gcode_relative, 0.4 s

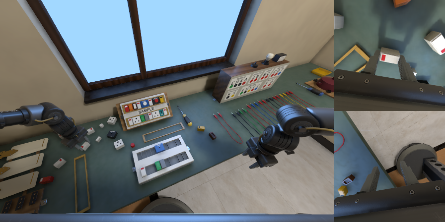R 341 -386 121, 0 0 -100, -99 -11 0, 50. L 462 491 30, 0 0 -100, 93 -38 0, 43. Base. Head 0 48. Camera 129 0 702, 67 0 -74, 0 -100 0

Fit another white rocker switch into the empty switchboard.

T2 G91 G1 X0.3 Y-1.9 Z12.9 A0.0 B0.1 C-0.5 S38.8
